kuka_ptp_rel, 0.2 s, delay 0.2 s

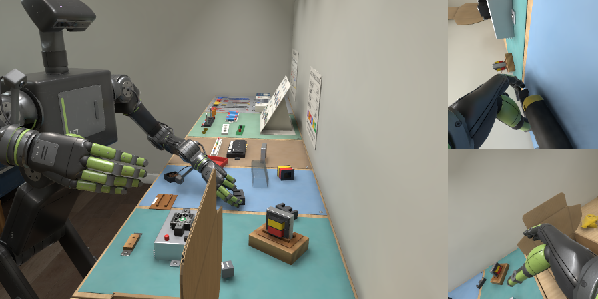R joints 14 54 22 122 -106 63 -112, 476 -307 335, 43 80 -41, 90 -42 11, 96, tips 15 -12 123, 21 106 124, 4 106 125, -13 107 122, -28 104 102. L joints 3 44 -27 122 7 -44 -29, 481 230 20, 72 38 -58, -46 89 0, 82, tips 15 2 125, 24 -95 125, 7 -95 125, -10 -40 66, -22 -39 59. Torso joints 443. Base. Camera 853 -764 551, -36 87 -33, 92 38 0

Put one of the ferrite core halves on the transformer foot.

L: GRIP(66.4)
L: SET_thumb({thumb_x 0.2, thumb_y -3.1, thumb_z 0.1})
L: SET_index({index_x -0.1, index_y 4.8, index_z 0.0})
L: SET_middle({middle_x 0.0, middle_y 3.8, middle_z 0.0})
